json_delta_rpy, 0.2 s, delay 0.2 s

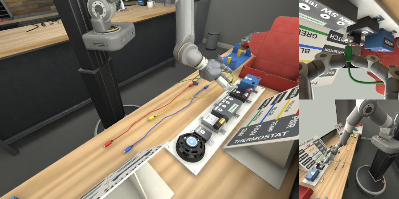R 734 -96 941, 82 12 -56, -17 98 -5, 7, tips 0 -17 157, 30 94 176, 0 13 160, -30 95 176. Base. Camera 544 -732 1356, -25 70 -67, 95 29 -5

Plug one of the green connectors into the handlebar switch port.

{"arm": {"position": {"x": 22.4, "y": 18.9, "z": -3.9}, "rotation": {"roll": 1.7, "pitch": -3.1, "yaw": -1.9}, "grip": 0.00}}
